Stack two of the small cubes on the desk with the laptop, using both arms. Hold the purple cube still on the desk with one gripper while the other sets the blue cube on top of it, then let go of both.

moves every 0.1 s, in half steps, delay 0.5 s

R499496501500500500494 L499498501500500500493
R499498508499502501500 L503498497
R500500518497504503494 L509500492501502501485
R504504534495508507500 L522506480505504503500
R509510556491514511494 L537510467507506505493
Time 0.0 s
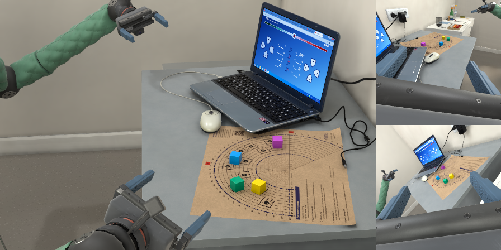C528 R487640459551507586578536450110e343686408 L462645686550507413415523453110e325704733

R514514576488518516500 L554514455510508505500
R517516589485522519495 L564516446512508508493
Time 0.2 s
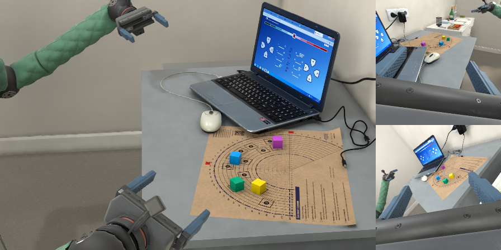C528 R487640459551507585578537450104e343686408 L462645686550507414415523453108e326704733

R517516595485524519500e530398452 L569516442512508508500
R514516594485524519500e546408465 L569516442512510508500
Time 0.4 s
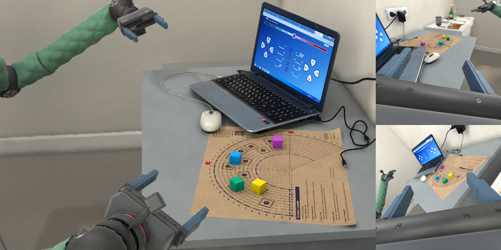C528 R487641461553509584577537448098e343685407 L463645685549508413414523454095e327704734

R511516591485522519494e565476504 L567518443512510508493
R514516592485522519500e582542542 L569516442514508507500
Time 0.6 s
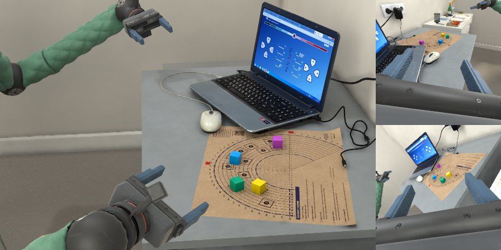C528 R489642469557515581571539442092e342681404 L469647680546512412412522457088e332702734

R517516595485524519494e597564561 L570516441514508507493
R518516596485524519500 L572516439514510509500
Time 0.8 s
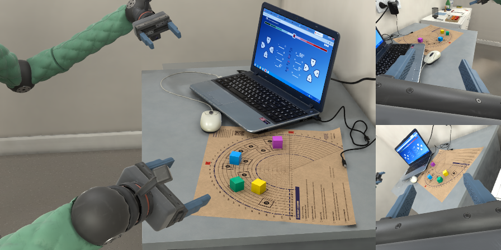C528 R492645479562524574563540434087e343672399 L476649674543517411410522461081e340699735

R517516597485524519495 L572516439514510509492
R518516596485526519500 L572518439515508508500
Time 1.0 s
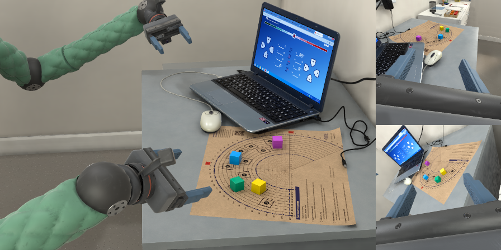C528 R493647489566533567554541427081e347661395 L484651668538523410408521466074e350697734

R517514597485524519494 L570518438514508507493
R515514599485524519500 L572516436514510507500
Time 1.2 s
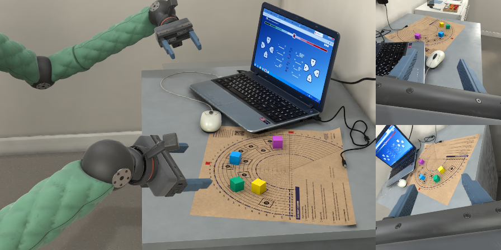C528 R495649499569541560545540420075e355665399 L492653661535528410407520470067e359695732

R517516597483524520494 L575516437514510509493
R517518595484524522500 L572516439514508509500
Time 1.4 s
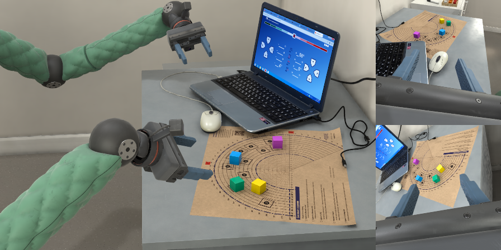C528 R498652509570550551534539414070e366671405 L500656654529534410405518475059e370692728

R516518600484524522496 L573516435515510508494
R517518595485524519500 L570518438514510507500
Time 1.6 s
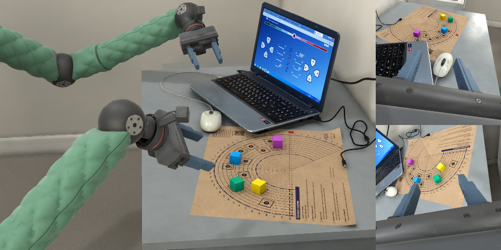C528 R500654520571557541523536410064e378676414 L508658647525539412403516479052e380689724

R517518595485524519500e596468599 L571518435514508507500
R518524596486524520500e599430578 L568522432515508508500
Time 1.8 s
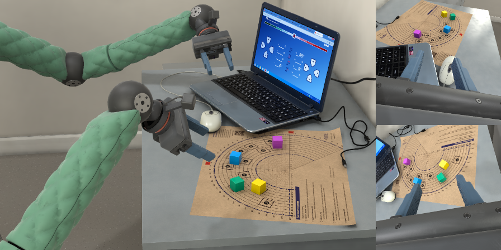C528 R502656530570565531513532406058e391680425 L516660640520544413402514484045e390686718

R521530591484524522500e595410568 L565528432515510508500
R522542585484522522500e585412572 L558536433514510507500
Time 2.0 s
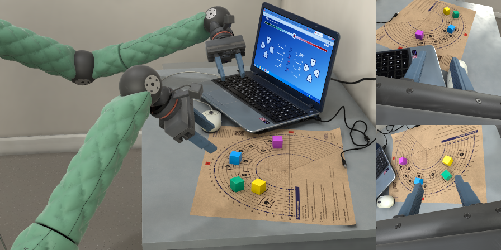C528 R505658541566572521501527404054e403682437 L524663633515549414401511488039e400682712

R523548571486522518500e571420568 L548542436514508507500
R521552548489518515500e551434551 L533542444511506506500
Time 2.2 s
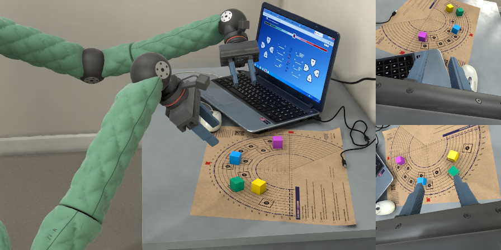C528 R507661551562577511491521403054e413682450 L532665627510553416401509493039e409678705

R520548528492512512500e533454537 L518538454508504503500
R512534511497506505500e516472515 L505526472
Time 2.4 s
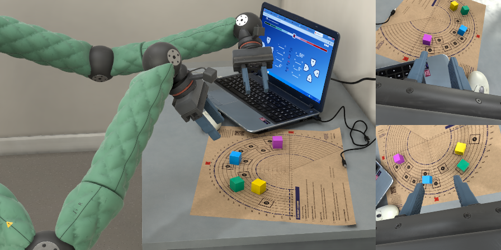C528 R510664562557582501480514403054e424674458 L540668619505558419400505497039e417673696

R505520503e507488505 L500514484
R501506499e501498501 L498504494
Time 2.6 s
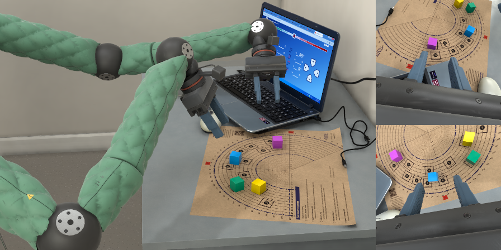C528 R512670571550586491471506404054e434664465 L546673612500562422400503501039e424667687

hold
L499498501500500500500
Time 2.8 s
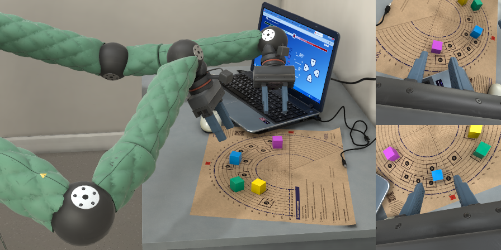C528 R514674574546588485466502406054e439656471 L549677607497564423400500504039e429664680

hold
hold
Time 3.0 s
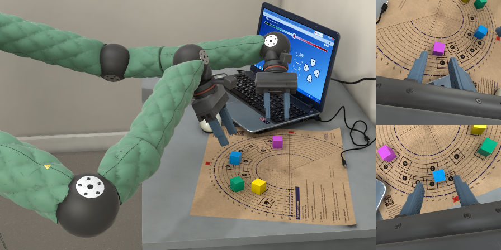C528 R516680576543589482463499407054e441652472 L550681604497566425400500504039e430664677

hold
hold
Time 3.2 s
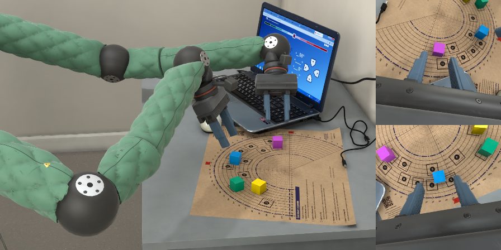C528 R517680576543589483463500407054e442651472 L550681603497566425400500504039e430664676

R496494501 L496494501
L494492500
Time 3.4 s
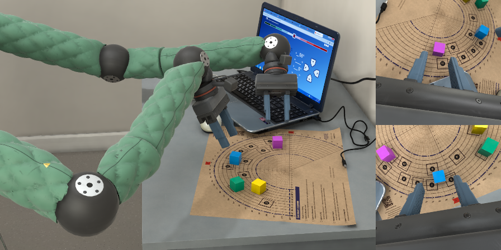C528 R517680576543589483463500407054e442652472 L550681603497566425400500504039e430664676

hold
L497496500
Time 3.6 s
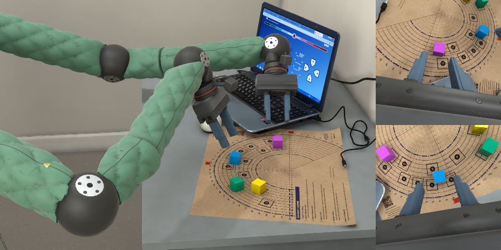C528 R517680576543589483463500407054e442652472 L550681603497566425400500504039e430664676

hold
hold
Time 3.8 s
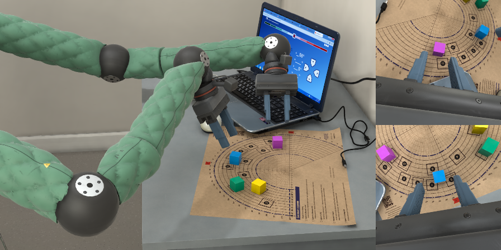C528 R517680576543589483463500407054e442652472 L550681603497566425400500504039e430664676

R500506497 L496506496
R506516495500498500500 L496516490
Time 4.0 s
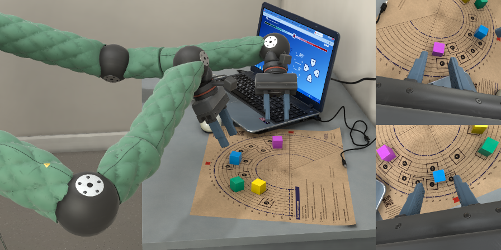C528 R516680576543589483463500407054e442652472 L550681603497566425400500504039e430664677

R512530492 L495530483
R516538491500498500500 L496538477500498500500
R516534491 L496534477
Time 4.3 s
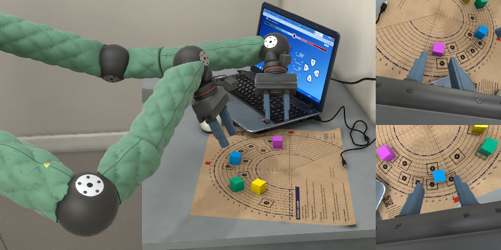C528 R516680576543589483463500407054e442652472 L550681603497566425400500504039e430664677

R510524494 L497522481
R507516496 L498514486
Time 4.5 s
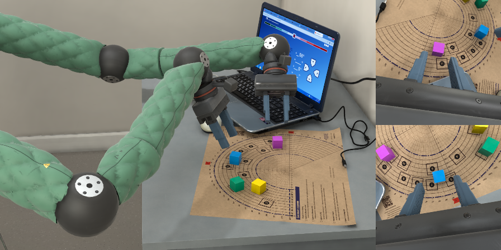C528 R517681575543589483464500407054e441652472 L550682603497566425400500504039e430665677

R506512498 L496510490
L498504494
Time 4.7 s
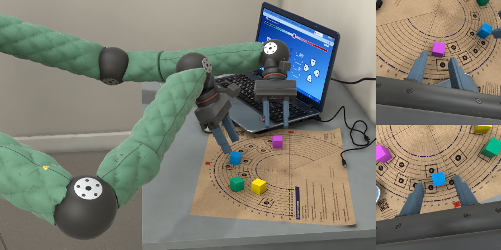C528 R518685575543589483464500407054e441653471 L549686601497566425400500504039e430666675

hold
L499496501
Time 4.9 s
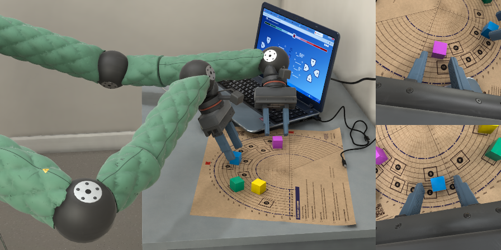C528 R520689574543589483465500406054e440654471 L549690598497566425400500504039e429668674

R497498500500500500464 L497496503500500500481
hold
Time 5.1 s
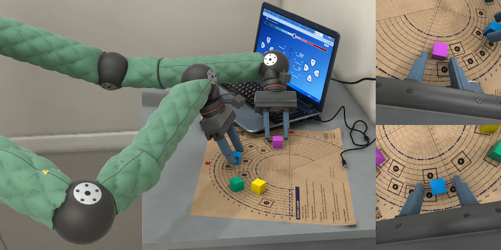C528 R521691573543589484465500406054e440655471 L549692597497566425400500504039e429669673

hold
hold
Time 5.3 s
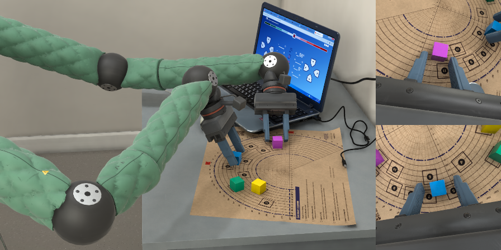C528 R522692573543589484465500406054e440656471 L549692596497566425400500504039e429670672

hold
hold
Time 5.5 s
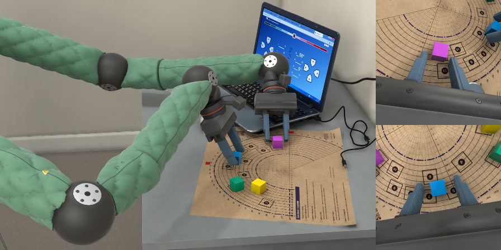C528 R522692573543589484465500406054e440656471 L549692597497566425400500504039e429670672

hold
R499496501500500500494
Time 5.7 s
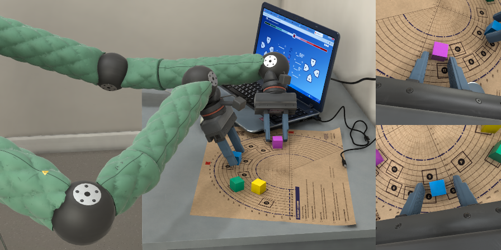C528 R521692573543589484465500406042e440656471 L549692597497566425400500504026e429670672

hold
hold
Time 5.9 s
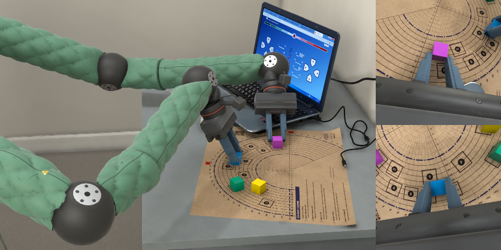C528 R521692573543589484465500406024e440656471 L549692597497566425400500504024e429670672

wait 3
R500488500
R501476501
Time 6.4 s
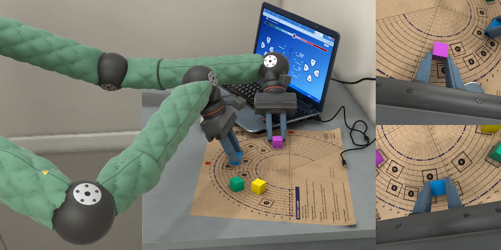C528 R522692573543589484465500406024e440656471 L549692597497566425400500504024e429670672

R502458506500496500500
R511446512500490500500
R531448529500482500500
R551462548500476500500
R563482559501474499500
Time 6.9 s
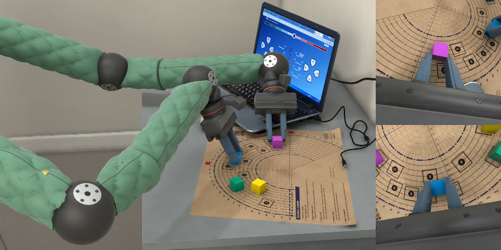C528 R522691573543589484465500406024e440655471 L549692597497566425400500504024e429670672

R566496562501474499500
R559504555501478499500
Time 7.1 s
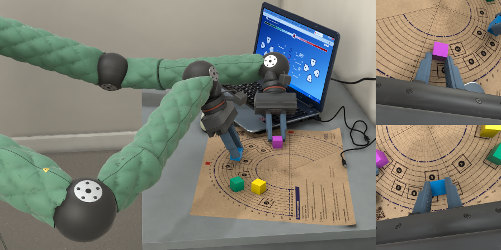C528 R522687574543589484466500406024e441654471 L549692597497566425400500504024e429670672

R548500546501482499500
R532498530501488499500
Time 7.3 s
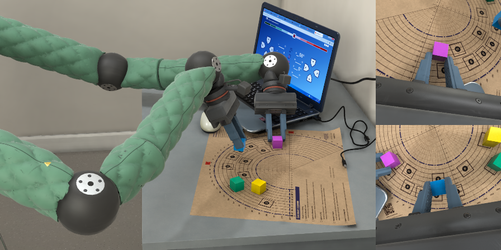C528 R525681577544589487472500404024e443650473 L549692597497566425400500504024e429670672

R517498517500492497500
R507498507 L497496497
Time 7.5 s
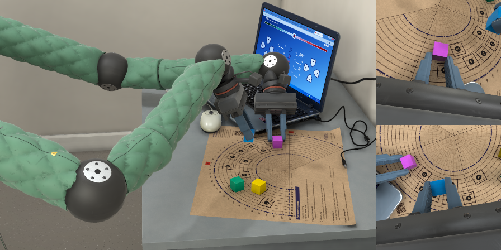C528 R533680583545589491482500402024e445648479 L549692597497566425400500504024e429670672

R501498501
L499496499
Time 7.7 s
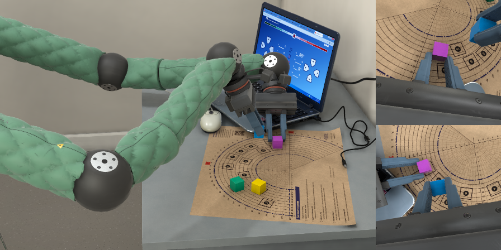C528 R539681589545589495490500401024e447647485 L549692597497566425400500504024e429670672

hold
hold
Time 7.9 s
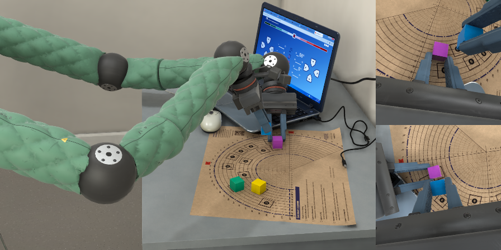C528 R543680592545589497494500400024e449646489 L549692597497566425400500504024e429670672

L497496500
hold
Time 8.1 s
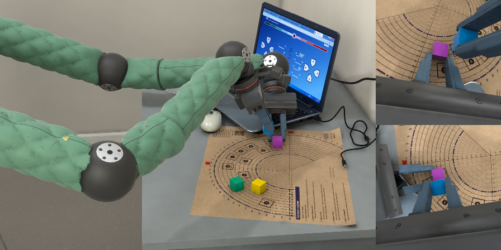C528 R544681594546589498497500400024e449646490 L549692597497566425400500504024e429670672

R497496497
hold
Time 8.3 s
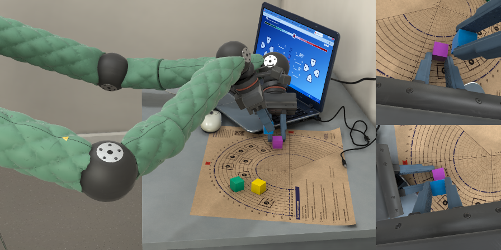C528 R545681594546589499497500400024e449646490 L549692597497566425400500503024e429670672

R499496499
hold
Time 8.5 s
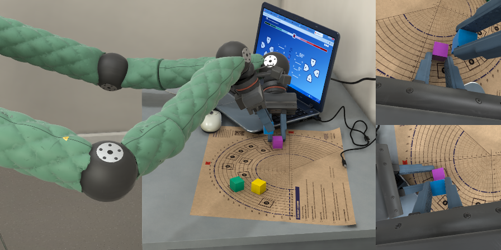C528 R545681594546589499497500400024e449646490 L549692597497566425400500504024e429670672

hold
R507498499
R518500500
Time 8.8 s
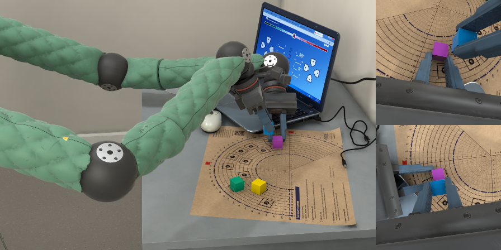C528 R545681594546589499497500400024e449646490 L549692597497566425400500504024e429670672

R526504499
R526508499500498500500
R516510500
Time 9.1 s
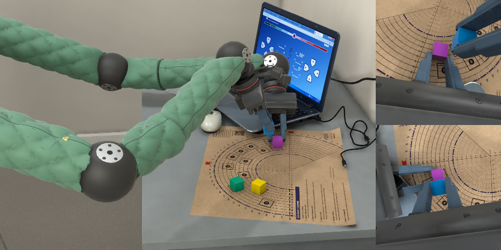C528 R545681593546589499497500400024e449646490 L549692597497566425400500504024e429670672

R506510500
R500510500
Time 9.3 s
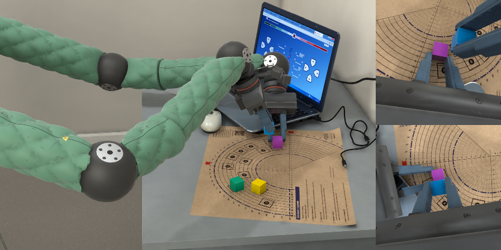C528 R545681593546589498497500400024e449646490 L549692597497566425400500504024e429670672

R497508500
hold
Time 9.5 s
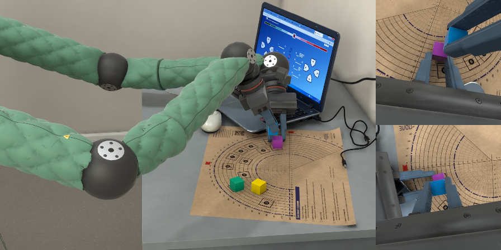C528 R547681594546589499497500400024e449645492 L549692597497566425400500504024e429670672

hold
R499498499
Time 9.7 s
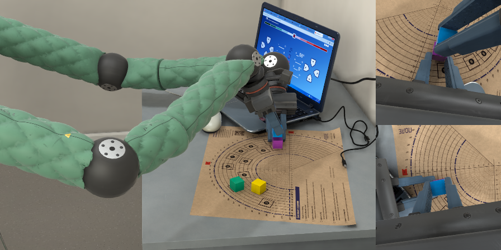C528 R550683593546589499497500400024e449645493 L549692597497566425400500504024e429670672

hold
hold
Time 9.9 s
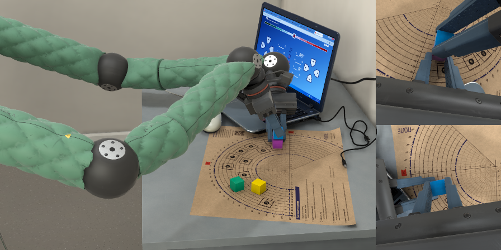C528 R551685593546589499497500400024e449646493 L549692597497566425400500504024e429670672

hold
R497498500500500500510
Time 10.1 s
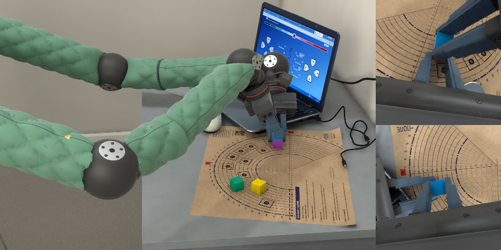C528 R551686593546589499497500400024e449646493 L549692597497566425400500503024e429670672

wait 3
R497492500
R494484500
